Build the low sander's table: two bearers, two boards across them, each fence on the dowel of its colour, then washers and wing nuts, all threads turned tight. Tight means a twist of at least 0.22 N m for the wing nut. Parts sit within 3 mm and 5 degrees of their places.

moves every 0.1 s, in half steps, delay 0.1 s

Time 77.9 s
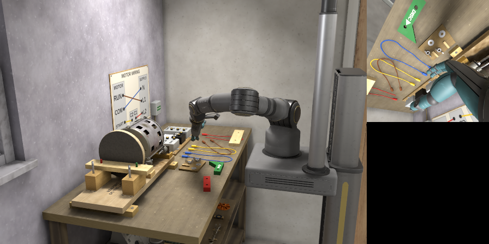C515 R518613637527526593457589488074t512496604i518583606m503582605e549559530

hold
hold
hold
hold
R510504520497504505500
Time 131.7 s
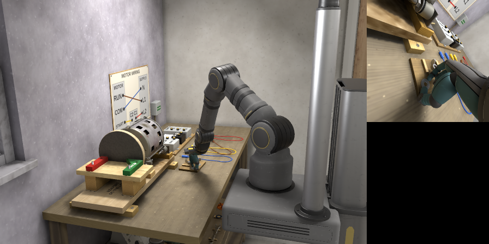C515 R509651614500600500471500596010t515523591i515554591m506537556e534541546

R500486497
R499476498
R500472500
R499470498
R496472493
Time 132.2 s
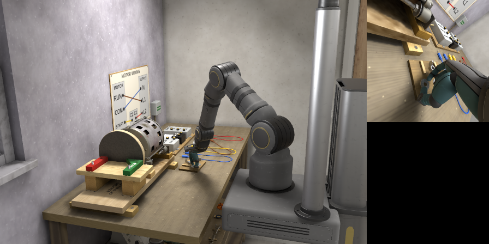C515 R509648614500600500471500596010t515523591i515554592m506537554e535538544

R483468472
R471466446
R457462418
R447458400
R444456390
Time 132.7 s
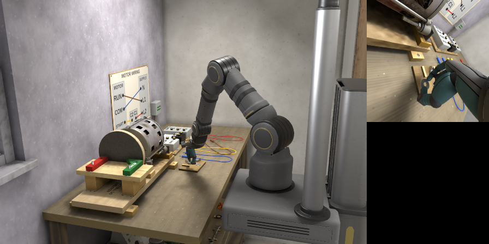C515 R505641606500600500470500596010t515523591i515554592m506537554e532533536

R441454387
R441456387
R440456385
R440456385
R438454384
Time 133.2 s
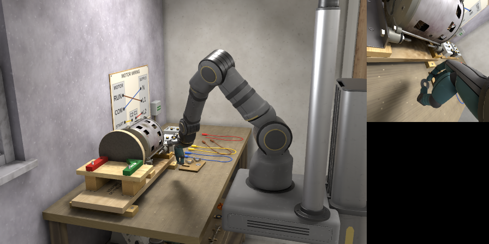C515 R491631579500600500471500596010t515523591i515554592m506537554e524528502

R437454385502498499500
R435452387500496500500
R429450395500492500500
R418448404500486500500
R408446419500476500500
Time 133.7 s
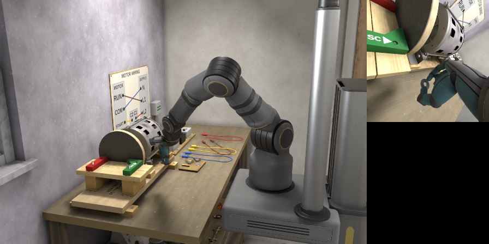C515 R476620555500600500468500595010t515523591i515554592m506537554e527533476

R398444432500468500500
R391444449499460498500
R386448464499456498500
R381458482498454501500
R378474498498454501500
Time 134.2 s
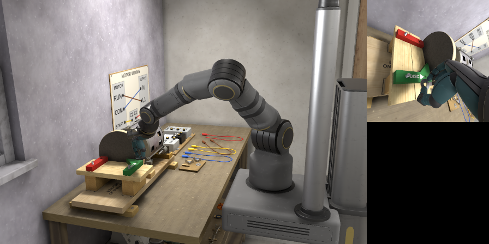C515 R453609542501600500445501583010t515523591i515554592m506537554e526532479

R377492517498452501500
R377510536498452501500e432540589
R379524550500454503500e427556599
R386532555500458503500e431572603
R405530549500464503500e444572594
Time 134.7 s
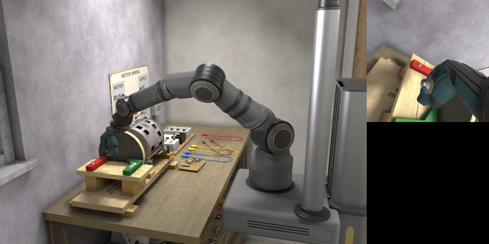C515 R427609547502600500420501559010t515523591i515554592m506537554e512541498

R428522539498474504500
R459512526498484504500
hold
hold
hold
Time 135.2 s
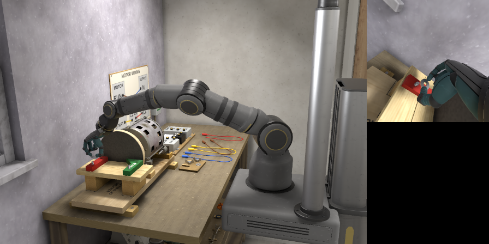C515 R415613554500600500411500547010t515523591i515554592m506537554e507550508

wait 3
R501500502
hold
hold
R500506497
R496512493
R495516491
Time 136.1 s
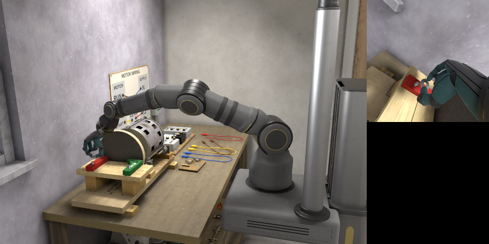C515 R415614553500600500411500547010t515523591i515554592m506537554e507550508

R493514492
R496512495
R497508497t499502499i501495497
R500508500
R501508502
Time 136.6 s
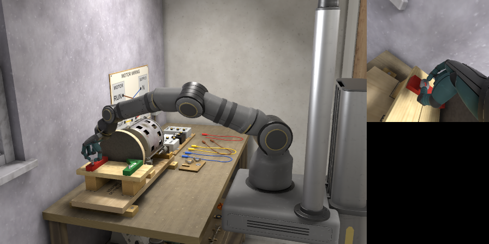C515 R414616552500600500411500546010t515523591i515553591m506537554e506552507

R501514502
R501518502
hold
R501508502
hold
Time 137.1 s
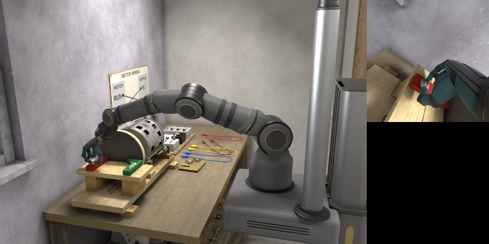C515 R414619552500600500411500547010t515523591i515553591m506537554e506553508

hold
Rt499501499i500498499
Rt500500501i500499500
Rt500499500i500501500
Rt500498500i500502500
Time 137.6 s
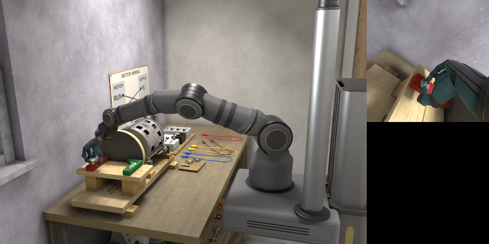C515 R414619552500600500411500547010t515523591i515554591m506537554e506553508

Rt500496501i500503500
Rt500496501i500503500
Rt499492501i499507500m500500503
Rm500500505
Rt499496499m500500505
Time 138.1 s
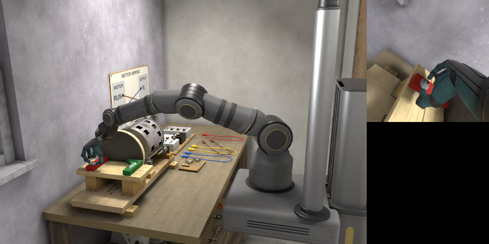C515 R414619552500600500411500547021t514515592i514561591m506537557e506553508

Rt500501499m500500505
hold
hold
R501476502
R507452505t500502500i500498500
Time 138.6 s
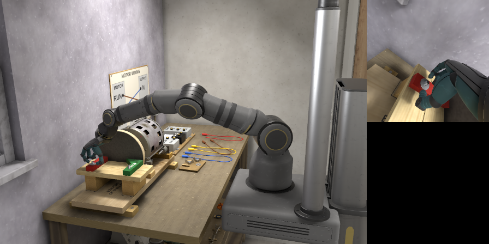C515 R414619552500600500411500547021t514516591i514562591m506537562e506552508

R523424517t500503499
R543412531t500502500
R561404542t500502500i500498500
R573402547t500501500i500500501
R581406554t500500499i500501500
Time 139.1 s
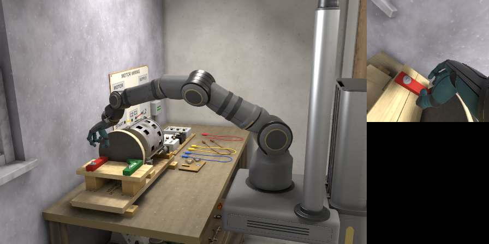C515 R423600558500600500411500546017t514519591i514560591m506537562e513539508

R588414558t500499500i500501500
R595430566
R600446569
R604462574500502497500e553458515
R606474575e551466516
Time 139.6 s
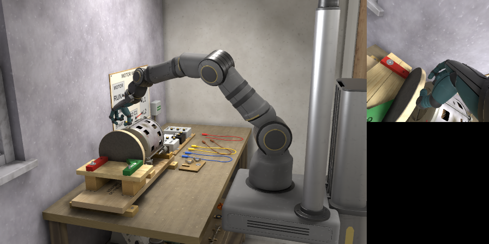C515 R444586572500600500412500547018t514518590i514561591m506537562e527526512

R607482577e548472519
R608484578500504500500
R610484580
R608486578
R608490578500504500500
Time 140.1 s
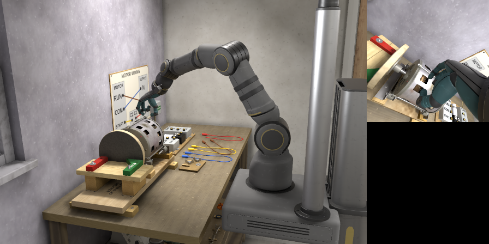C515 R468582589500600500413500549018t514518590i514561591m506537562e538521516

R605498578
R603520575500510500500
R596546573500514497500
R581574565500520497500
R567596555499522498500
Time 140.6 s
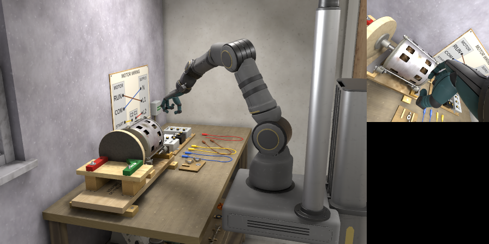C515 R490588604500600500417500555018t514518590i514561591m506537562e542521522

R558610548500524500500
R552614545500526500500
R551616543502526499500e477532544
R549616544502526499500
R549618544502526499500
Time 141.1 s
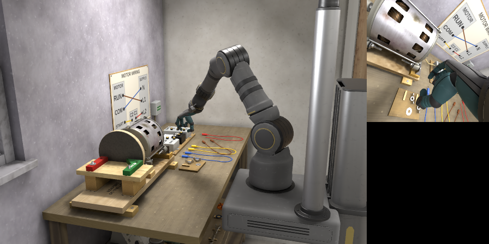C515 R502613614500600500428500570018t514518590i514561591m506537562e538527532

R549616544500528500500
R550616542500526500500
R548610540500526500500
R540592534500522500500
R530568525503516500500
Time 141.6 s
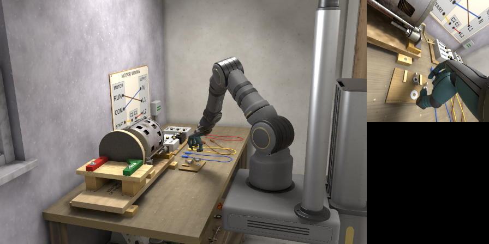C515 R511635623500600499442501581018t514518590i514561591m506537562e537536543

R518540514e499524520
Re497512508
R500502503500502500500
hold
hold
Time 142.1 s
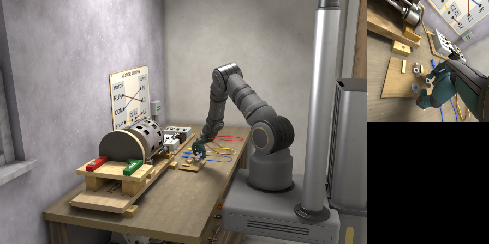C515 R514642625500600500447500585018t514518590i514561591m506537562e537541548

R500500500
R500502500
R499516498
R497532497
R497542497
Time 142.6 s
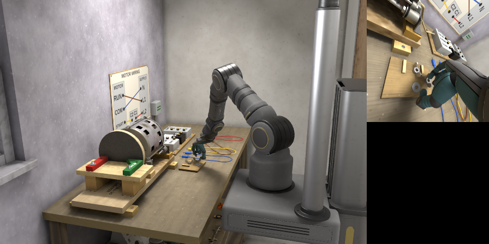C515 R514644625500600500447500585018t514518590i514561591m506537562e537542549

R499540498
R499532498500498500500
R499526498
hold
R499510498
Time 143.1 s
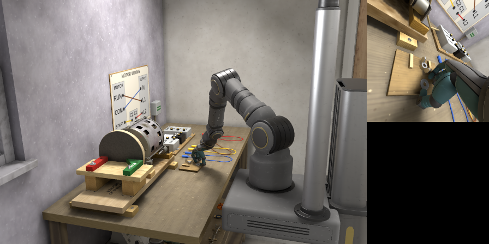C515 R514651625500600500446499584018t514518590i514560591m506537562e536546552

hold
R499508498t500503500i500498501
Rt501505500i501496501
hold
Ri500495500
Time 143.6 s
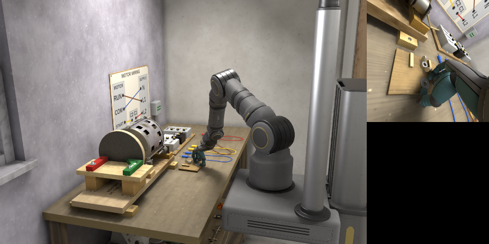C515 R514651625500600501446499584012t514522590i515557591m506537562e536547552

Rt500502500i500496500
Rt500502500i500496501
Rt500498500i500500501
Rt500501499i500498499m500500499
Rt500502499i500497499m500500497
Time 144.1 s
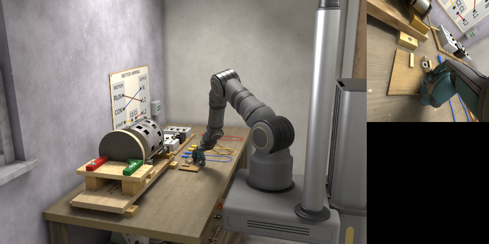C515 R514651625500600500446500584010t514523590i515554591m506537562e536547552

Rt500503499i500496499
Rm500500497
Rm500500497
Ri501496499
Rm500500497
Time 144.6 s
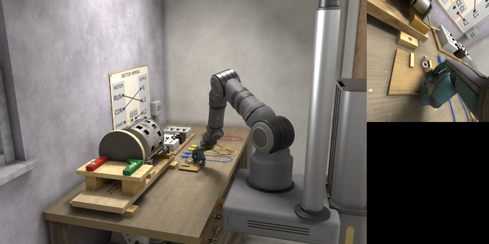C515 R514651625500600500446500584010t514523590i515554591m506537557e536547552

R500502500
R500494500
R499484498
R499476498
R499470498t500501499i500498499
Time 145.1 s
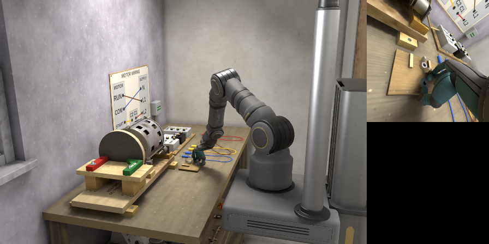C515 R514650625500600500446500584009t514523590i515554591m506537555e536545551

R498470501m500500501
R496468498m500500502
R486456491i500497500
R476438479
R463416466
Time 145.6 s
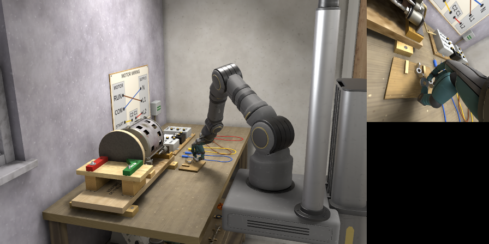C515 R512641623500600500446500584009t514523590i515553592m506537557e537540547

R452398457
R445388452
R444386451
R444386451
R445386452499498498500t501502500i501497498
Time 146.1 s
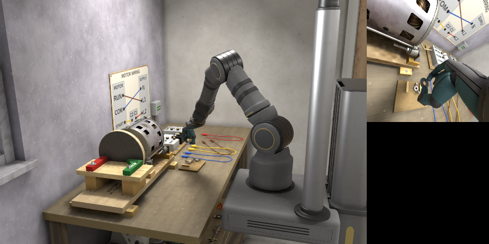C515 R501617613500600500446500584009t514523590i515553592m506537557e534528529

R444386451t501503500i501495498
R441388448m500500499
R435398440t500504499i501495498
R427410431500498500500t500505498m500500498e496488432
R419428422
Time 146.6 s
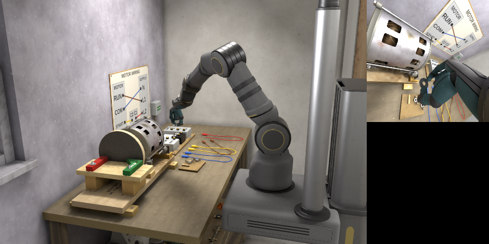C515 R487594601501600500445500583009t514523591i515553592m506537556e534522513

R412446415498496501500t501504498
R407458409
R406466407500496500500t501503498i500497498m500500501
R404468406500496500500
R406472404500494500500m500500502
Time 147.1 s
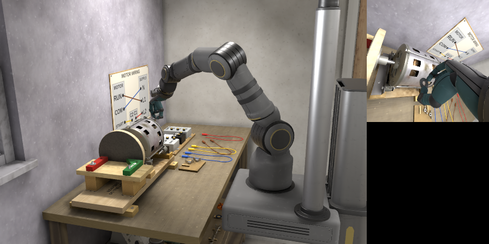C515 R467584582500600500443500582009t515523591i515553592m506537555e531523500

R407476403500494500500e475522453
R412486402500490500500e476522454
R427516402500482500500t500503499i501496498e487516461
R447548403498472501500e502504472
R476582412498464501500t500502499
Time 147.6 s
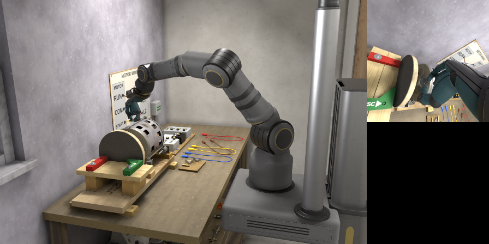C515 R450584561500600500435500576009t515523591i515553592m506537557e527527491

R495602422498458501500
R509614431500456500500
R515614439500458500500
R513594448500466500500
R511570461500474500500t500503499
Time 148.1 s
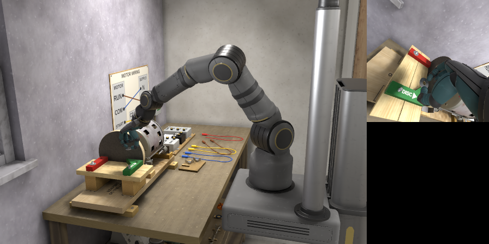C515 R450608545500600500415500552009t515523591i515553592m506537557e531524495

R506540479500484500500
R502518490
Ri500497499
hold
hold
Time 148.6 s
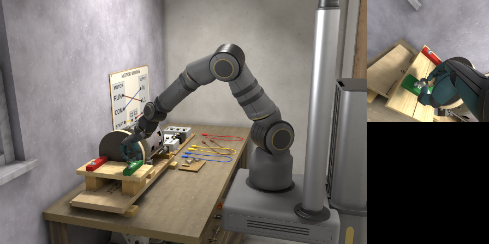C515 R451613542500600501411500546009t514523591i515553592m506537557e531523498

R497504500
R496510498499500498500
R495516497
R495516497502500499500
R497512497502500499500
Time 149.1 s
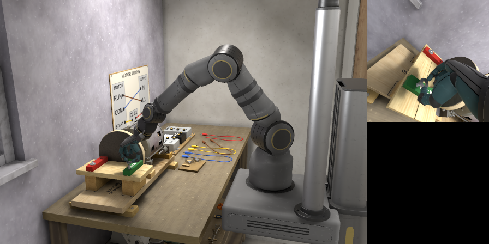C515 R450615542501600500411501546009t514523591i515553592m506537557e530524498

R499508498
R500506500
R498510501
R500514503
R501518502
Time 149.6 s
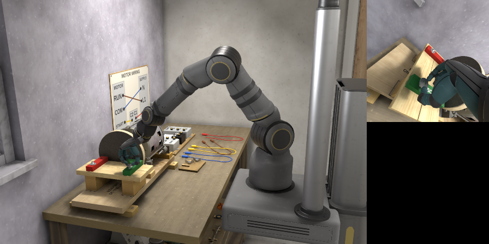C515 R450617541501600501411501546009t514523591i515553592m506537557e528525498

R501514502
hold
hold
hold
Rt500502499
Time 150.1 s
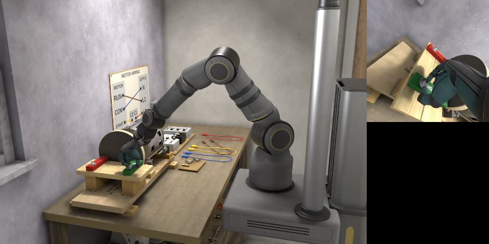C515 R450619541501600501411501546009t514523591i515553592m506537557e528525499

Rt500501500i500499500
Rt500499500i500501500
Rt500498500i500502500
Rt500497500i500503500
Rt499493500i499508500m500500503
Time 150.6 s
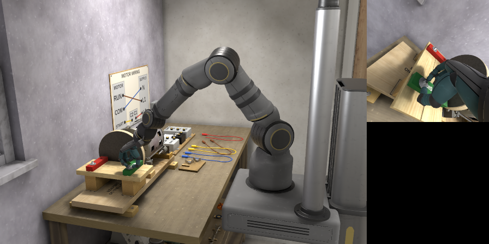C515 R450619541501600501411501546012t514522591i515554592m506537557e528525499

Rt499495500i499508500m500500504
Rm500500504
hold
Rm499500502
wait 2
R498486501
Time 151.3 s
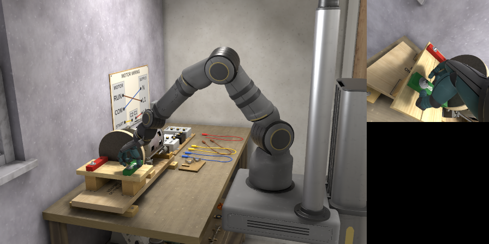C515 R450619541501600501411501546021t514517591i514562592m505537562e528525499

R498472501
R500462500
R501462502
R501474502
hold
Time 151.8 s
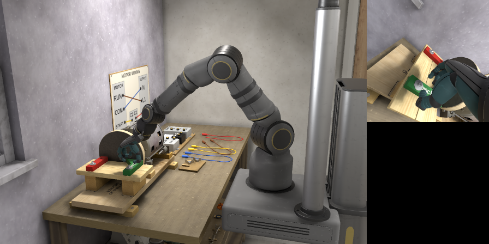C515 R450614541501600501411501546021t513517591i514562592m505537562e530524497

R498496501
hold
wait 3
Ri500501502m500500501
Rt501496506i500506508m500501510
Rt501487512i501516513m499508527
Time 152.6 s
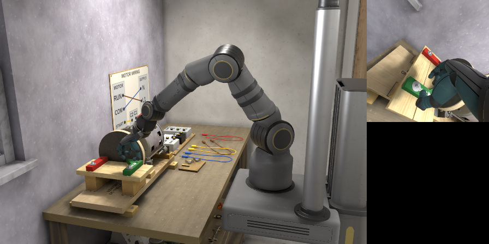C515 R450612541501600501411501546021t514516591i514563593m505537563e530524496

Rt501478512i502521510m499532539
Rt499479506i504516504m499550531
Rm500544515
Ri502504499m500522501
Rt499497499m500509499
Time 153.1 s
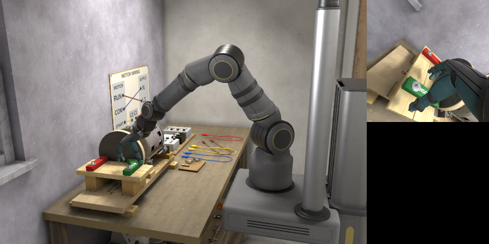C515 R450612541501600501411501546081t513492604i517586605m504585606e530524496

hold
R500496494500502500500t500508501i500493501m500495500
R497488476500510500500t500514501i500487501m500488500
R495478451500520500500t500515501i500486501m500488500
R494464426500532500500t500513500i500488500m500488500
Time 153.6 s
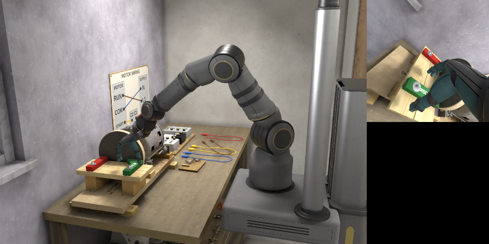C515 R450611539501600501413501549067t513500605i517579605m504580605e531524491

R498458419500540500500t500513500i500489500m500488500e518538372
R513462438501546502500t500514500i500489500m500488500e522544382
R531476475501546502500t500511500i500489500m500488500e520538411
R553498528501542502500t500503500i500495500m500495500
R571516568500538500500t500503500i500495500m500495500
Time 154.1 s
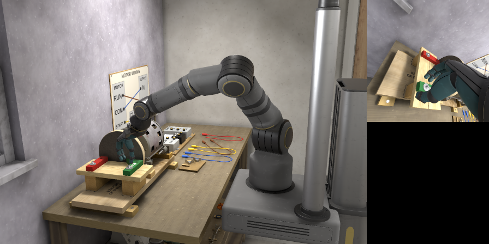C515 R452604527501600501432500573031t513519605i517561606m504562605e534531470

R579528593500536500500t500501500m500499500
R584532602500534500500t500499500i500499500
R584534605500532500500t500501500i500498500m500499500
R584534605500532500500i501500500m500498500
R584532605500532500500
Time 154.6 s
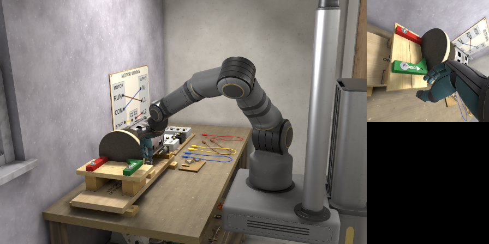C515 R469610547500600500453500588027t513519605i517558606m504560605e532530474

R582532603500532500500
R584532605500530500500
R582534603502530499500
R584534605502532499500
R584534605500532500500
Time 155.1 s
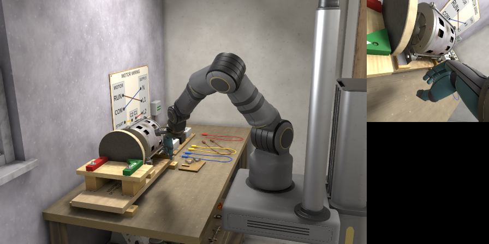C515 R488618569500600500475500597026t513520605i518558606m504559605e526529487

R584532605500532500500
R582532603500532500500
R582532603500532500500
R579534606500530500500
R571534611500528500500
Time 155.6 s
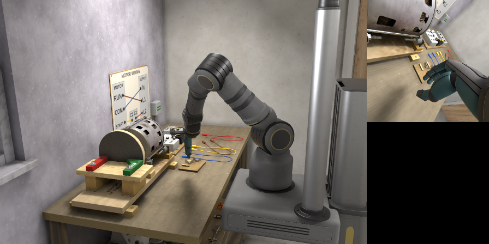C515 R506625591500600500499501600026t513520605i518558606m504559605e520531506

R559536616500524500500
R536536623501520502500e475560599
R516536627503514500500e477574598
R493536629e481584594
R481534621e490586589
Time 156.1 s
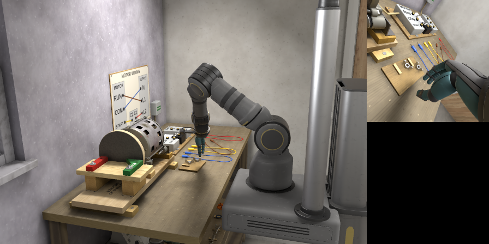C515 R516633617501600500515500599026t513520605i518558606m504558605e516545528

R481528599
R483520571
R489510539501500502500
hold
hold
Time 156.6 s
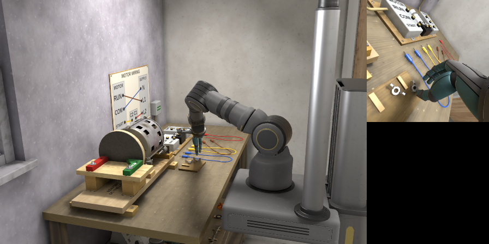C515 R513638635500600500516500599026t513520605i518558606m504558605e516556539

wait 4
R499498498
hold
hold
hold
R499514498
R499530498
